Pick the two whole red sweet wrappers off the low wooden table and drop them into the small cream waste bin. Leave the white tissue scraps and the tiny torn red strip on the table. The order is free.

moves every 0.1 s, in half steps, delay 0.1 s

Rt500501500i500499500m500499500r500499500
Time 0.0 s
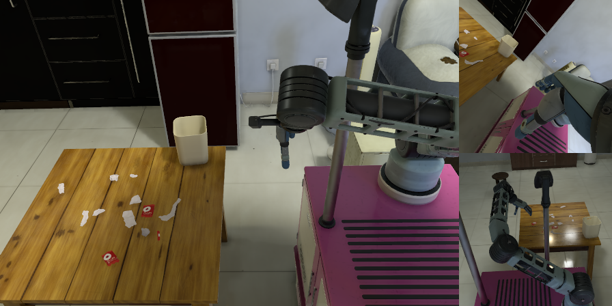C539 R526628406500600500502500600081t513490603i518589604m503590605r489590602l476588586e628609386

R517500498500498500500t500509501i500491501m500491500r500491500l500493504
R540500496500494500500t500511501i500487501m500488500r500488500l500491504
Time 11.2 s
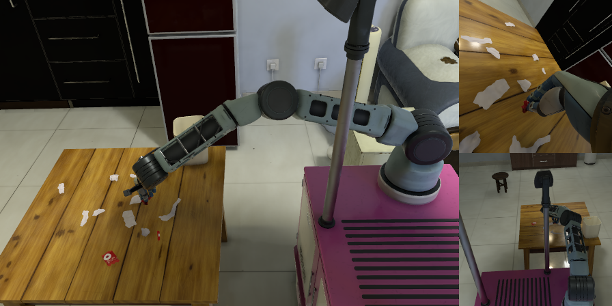C539 R421723471500600500447500585000t512533604i519541605m504540605r489538602l477540592e530642485

hold
hold
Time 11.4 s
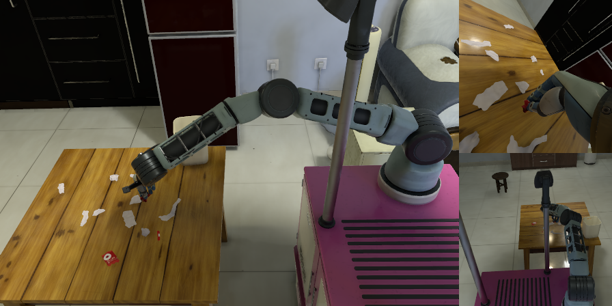C539 R421723471500600500447500585000t512533604i518542605m504540605r489538602l477540592e530642485

R510482519500498500500
R519464538500494500500
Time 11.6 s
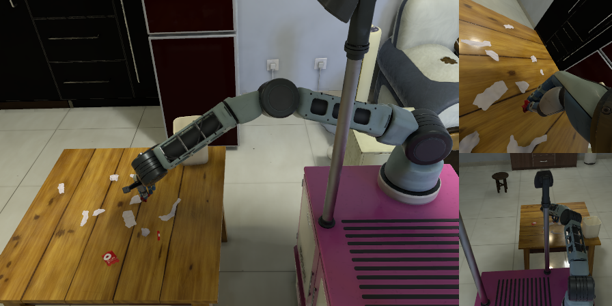C539 R422723471500600500447500585000t512533604i518542605m504540605r489538602l477540592e531640486

R528446559500492500500
R536436569500492500500e539428566
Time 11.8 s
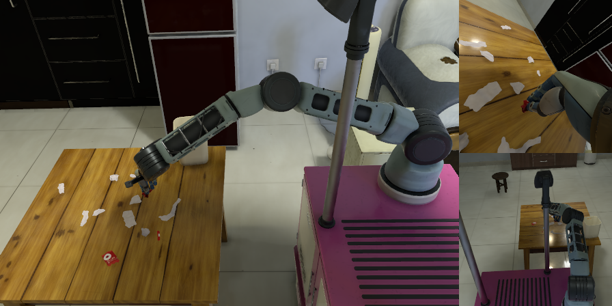C539 R424718476500600500445500583000t512533604i518542605m504540605r489538602l477540592e534633492

R539430578500492500500e543428571
R538434578500492500500
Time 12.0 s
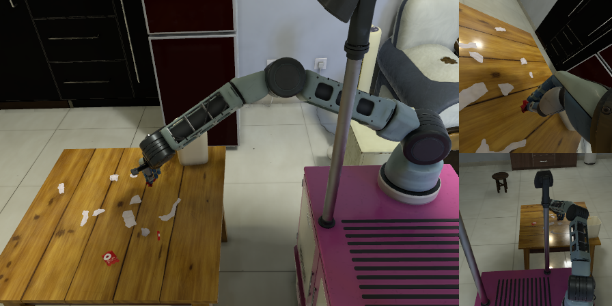C539 R428711485500600500442500582000t512533604i518542605m504541605r489538602l477540592e539625500

R539436580500492500500
R541438581500492500500
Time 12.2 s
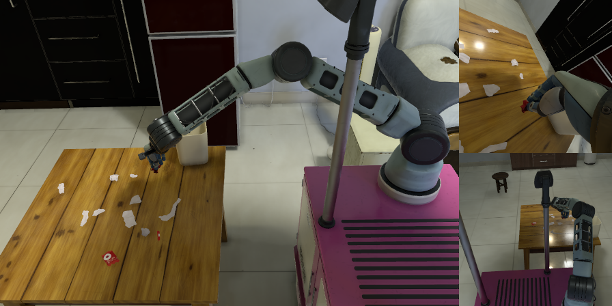C539 R432704494500600500440500580000t512533604i518542605m504541605r489538602l477540592e545617506

R542442583500492500500
R542448585500492500500
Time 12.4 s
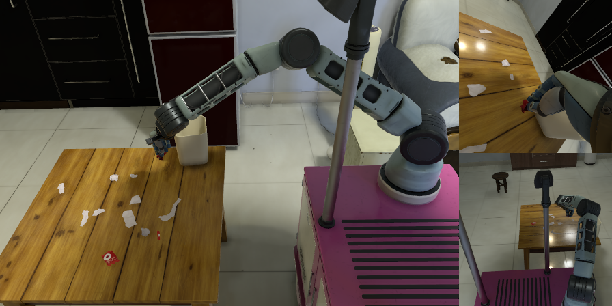C539 R436697503500600500437500578000t512533604i518542605m504541605r489538602l477540592e551611512

R544456592500492500500e555460560
R546468593501492498500
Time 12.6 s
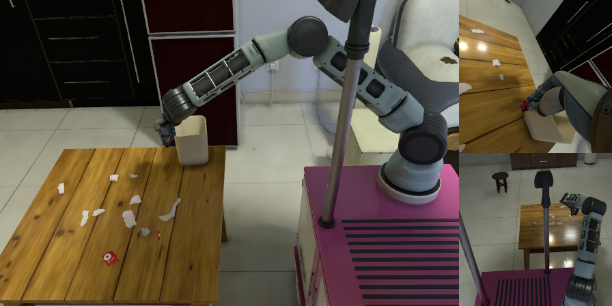C539 R441692513500600500435500576000t512533604i518542605m504541605r489538602l477540592e557606518

R545488596500492500500
R546508595500492500500
